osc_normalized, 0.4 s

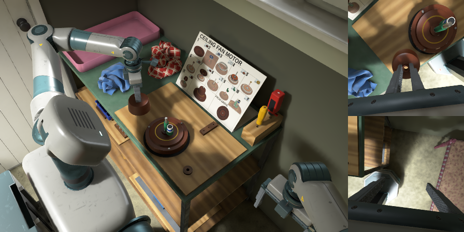R 447 -335 246, 0 0 -100, 0 -100 0, 128. L 447 400 161, 0 0 -100, -47 -88 0, 21. Base. Camera 28 -390 1075, 40 51 -76, 79 -62 0

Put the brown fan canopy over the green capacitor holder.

[0.000, 0.000, 0.000, 0.000, 0.000, 0.000, -1.00, 0.073, -0.396, 0.321, 0.000, 0.000, 0.000, 0.82, 0.000, 0.000, 0.000]
